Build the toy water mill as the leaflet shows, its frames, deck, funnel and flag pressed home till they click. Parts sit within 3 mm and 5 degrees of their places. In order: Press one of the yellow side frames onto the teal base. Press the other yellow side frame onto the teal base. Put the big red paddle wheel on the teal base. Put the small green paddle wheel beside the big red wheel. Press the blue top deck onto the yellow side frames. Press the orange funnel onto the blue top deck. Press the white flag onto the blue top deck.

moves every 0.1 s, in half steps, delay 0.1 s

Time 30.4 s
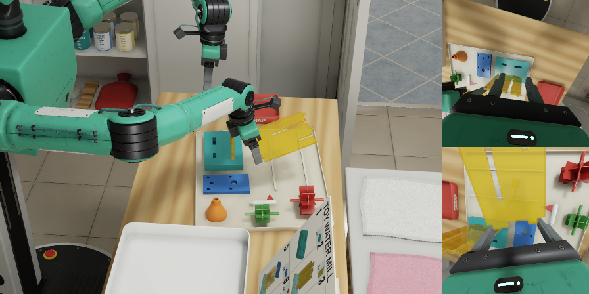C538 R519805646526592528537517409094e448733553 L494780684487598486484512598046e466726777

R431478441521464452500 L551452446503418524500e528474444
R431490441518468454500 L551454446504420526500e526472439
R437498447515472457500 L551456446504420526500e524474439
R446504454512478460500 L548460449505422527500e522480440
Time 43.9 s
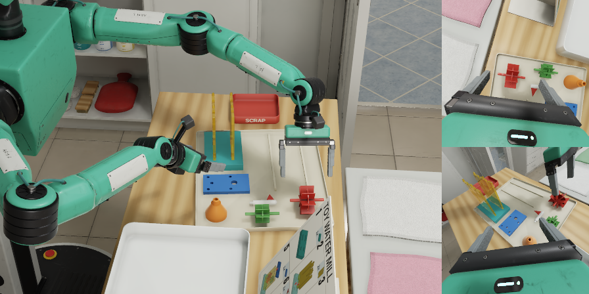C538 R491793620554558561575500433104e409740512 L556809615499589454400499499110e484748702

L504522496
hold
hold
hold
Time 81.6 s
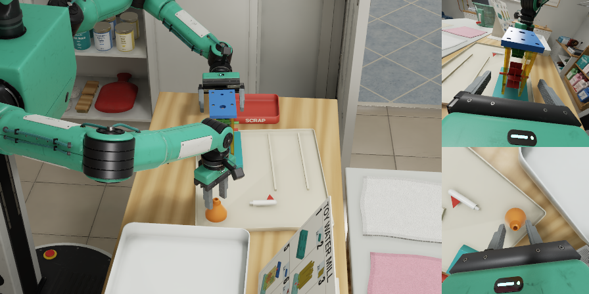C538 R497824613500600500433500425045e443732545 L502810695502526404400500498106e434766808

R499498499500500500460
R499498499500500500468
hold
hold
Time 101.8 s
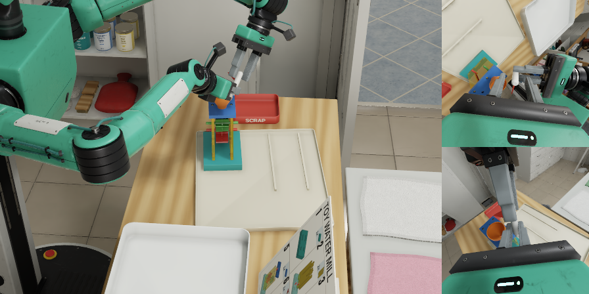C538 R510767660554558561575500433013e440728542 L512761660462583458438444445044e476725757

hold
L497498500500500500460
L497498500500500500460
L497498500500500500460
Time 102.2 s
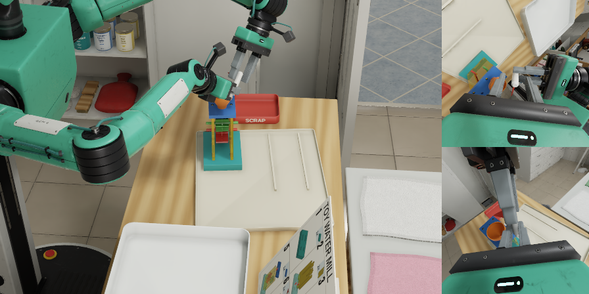C538 R510767660554558561575500433013e440728542 L512762660462583458438444445034e477725757

L497498500500500500477
hold
hold
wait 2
R497498500500500500522
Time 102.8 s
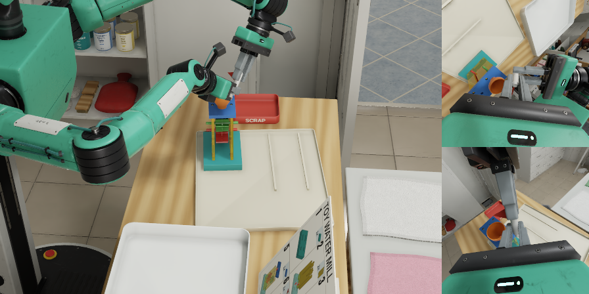C538 R510767660554557561575500433013e440728542 L512762660462582458438443445013e477725757

hold
hold
hold
R489490491 L500490503500502497500
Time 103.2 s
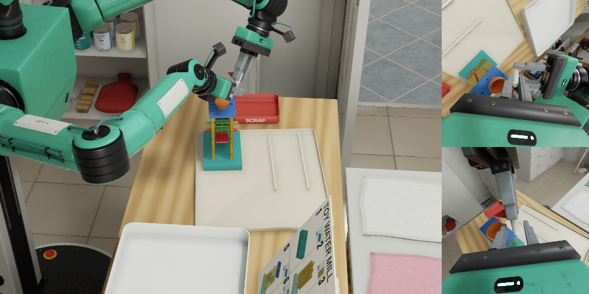C538 R510767660554557561575500433035e440728542 L512762660462582458438444445013e477725757

R476476476 L506478513502506493500
R466466458 L506470524504514483500
R464464441 L498470537509524474500e488470508
R470470436 L483482553513534467500e480468523
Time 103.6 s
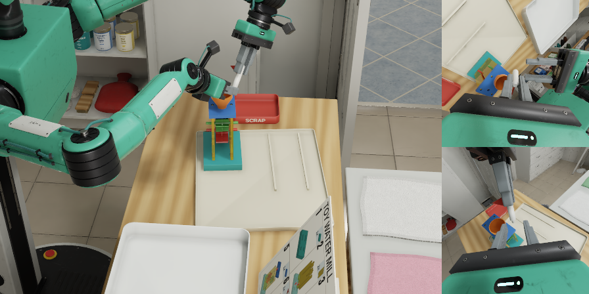C538 R505762653554558561575500433035e436726537 L514757664466586462429451449013e476723758

R481482437 L466496570517542461500
R489490443 L457518581521546460500
R493492453 L454542578522546465500
R493494468e478500482 L462558563522544470500
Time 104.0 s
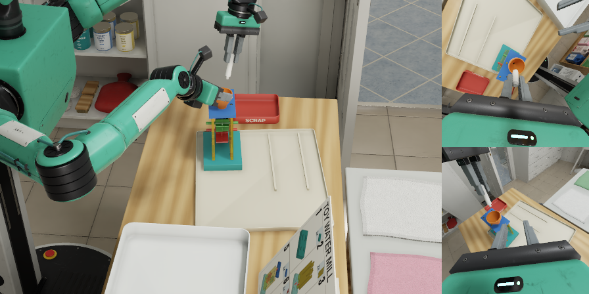C538 R501759640554557561575500433035e426726526 L507759679485597482406480471013e469718767

R497498487 L475562541520536477500
L484560525517528483500
L492552512512520489500
L497536505507512493500e504504496
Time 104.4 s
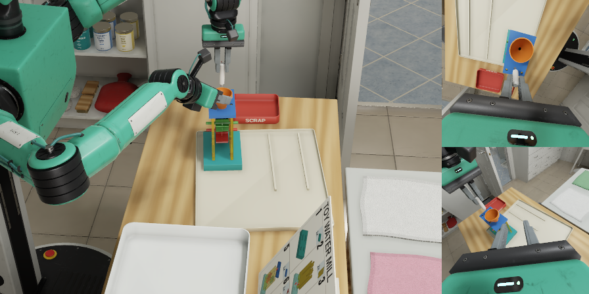C538 R501758637554557561575500434035e423726524 L502772687498600498400498494013e466720774

L499514501
hold
hold
hold
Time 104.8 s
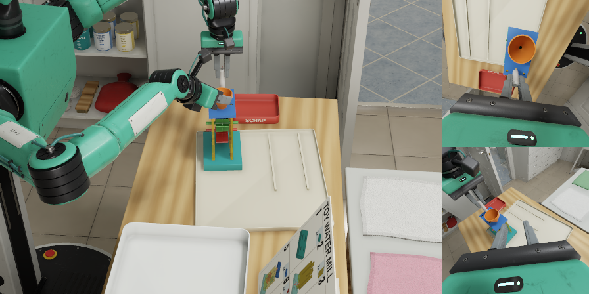C538 R501758637554558561575500433035e423725524 L502776687500600500400500498013e467721774

hold
L497498500
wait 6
L496506501500498500500
L493514501500496500500
L494518502500496500500
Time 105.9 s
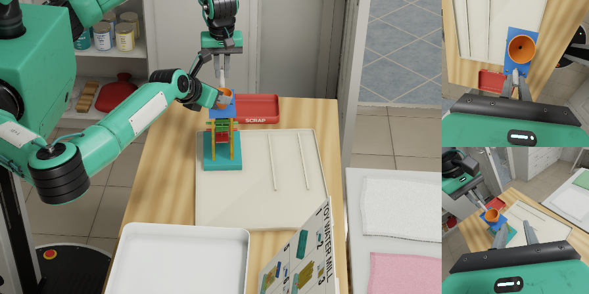C538 R501758637554558561575500433035e423725524 L502776687500600500400500497013e467721774

L497516500
L499514499
L497512500
L499506501
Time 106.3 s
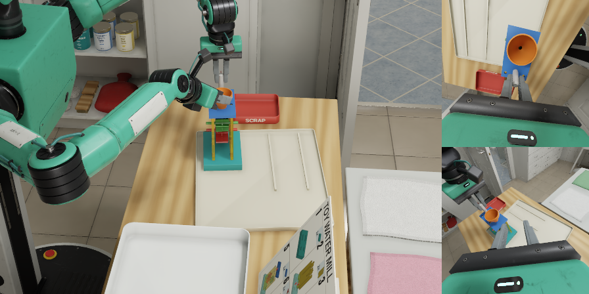C538 R501758637554558561575500433035e423725524 L501780687500600500400500495013e467723775

hold
hold
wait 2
L497508500
L497514500
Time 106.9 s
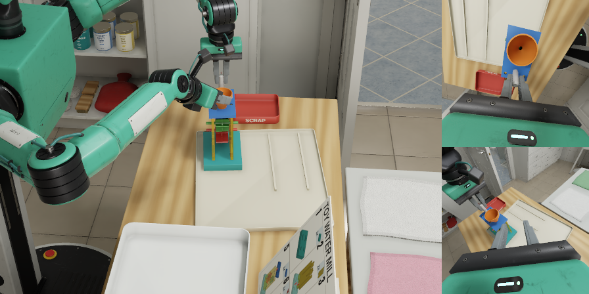C538 R501758637554558561575500433035e423725524 L501781687500600500400500495013e467723775

L499518501
L499522501
hold
R501500501 L499520501
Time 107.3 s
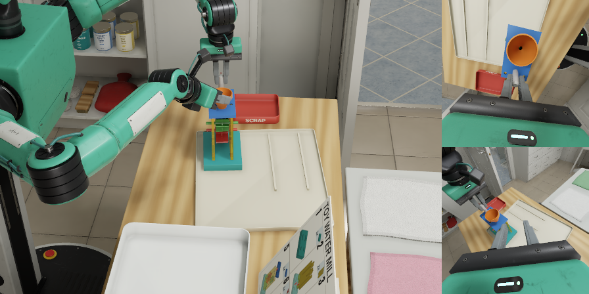C538 R501758637554557561575500434035e423725524 L501781687500600500400500495013e467723775

L499510501
L499500501
L499492501
L497486500
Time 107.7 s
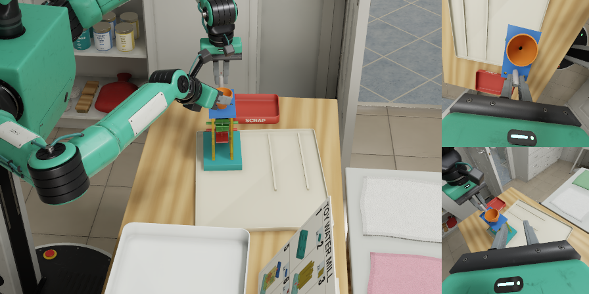C538 R501759637554558561575500433035e423726524 L502781687500600500400500495013e467723775

L496484501
hold
hold
hold
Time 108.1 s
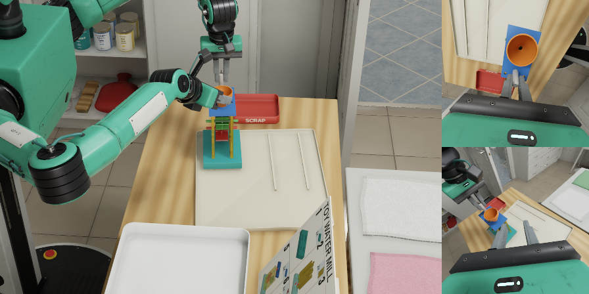C538 R501758638554558561575500433035e423725524 L501779688500600500400500495013e467723775

hold
hold
hold
L496502498
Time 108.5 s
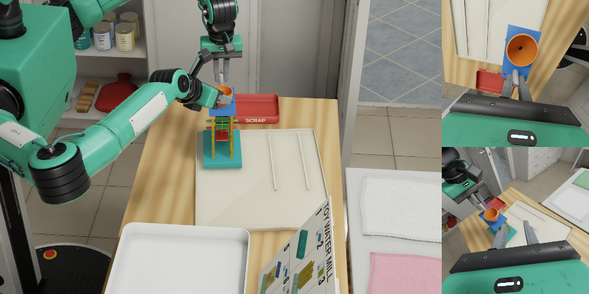C538 R501758637554558561575500433035e423725524 L502779688500600500400500495013e467723775

L497508500
L497506500
L497500500499500499517
hold
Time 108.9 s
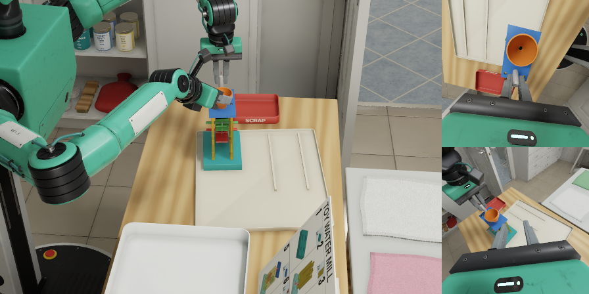C538 R501758638554558561575500433035e423725524 L501781688500600500400500495013e467723775

L499498499
hold
L497494500
L497472500
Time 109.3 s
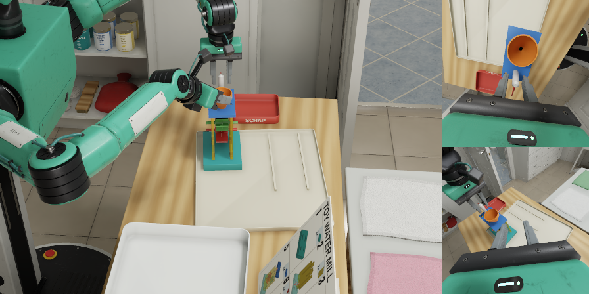C538 R501759637554558561575500433035e423725524 L501780688500600500400500495030e467723775

L497446500500500500540e495476494
L497424500500500500540e494466490
L497410500500500500540e494464490
L496406498500500500540e494464487
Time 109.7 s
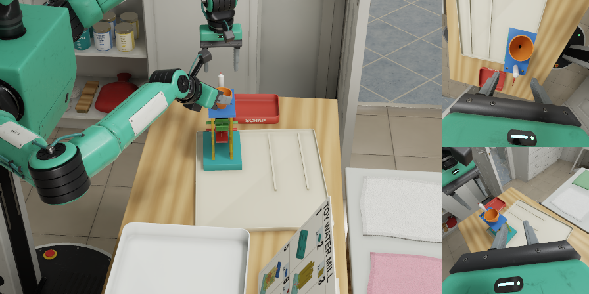C538 R501758637554558561575500433035e423726524 L502768688500600500400500495081e466719774

L497412500e494466487
L497420500
L497432500
L497444500
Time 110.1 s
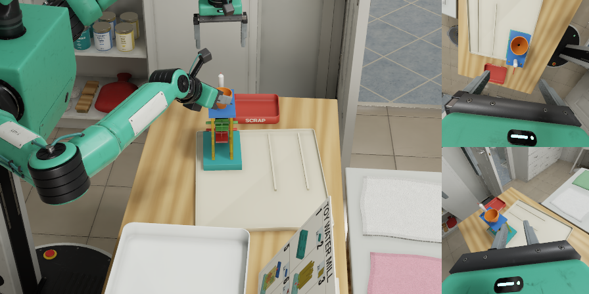C538 R501758637554558561575500433035e423725524 L501749688500600500400500495110e463710772

L497456500
L497474500
hold
hold
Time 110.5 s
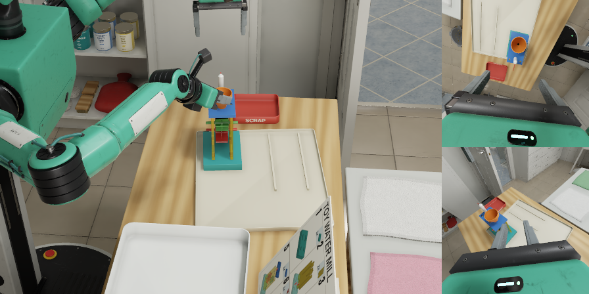C538 R501758637554558561575500433035e423726524 L501743687500600500400500495110e463708771

hold
hold
hold
L497498503
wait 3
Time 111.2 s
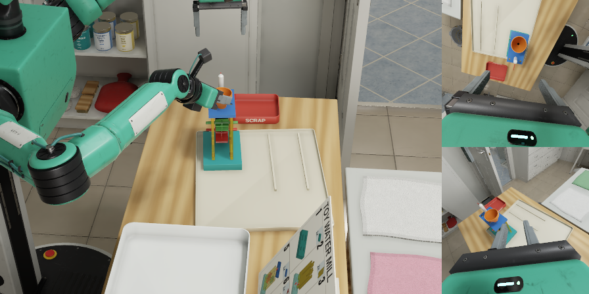C538 R501758638554558561575500433035e423726524 L501743688500600500400500495110e463708771

hold
hold
hold
hold
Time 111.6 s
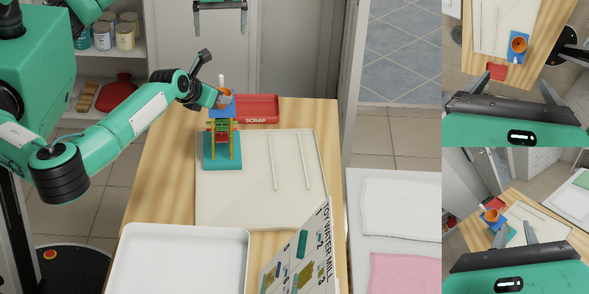C538 R501758637554558561575500433035e423726524 L501743688500600500400500495110e463708771

hold
hold
hold
hold
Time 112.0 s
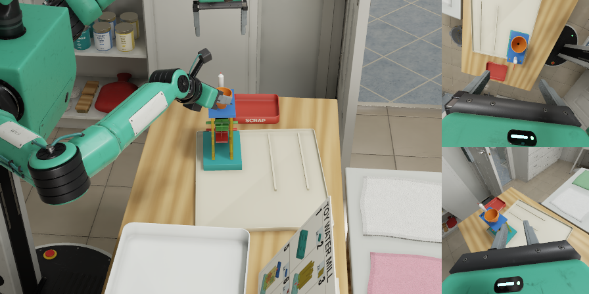C538 R501758637554558561575500433035e423726524 L501743688500600500400500495110e463708771

done
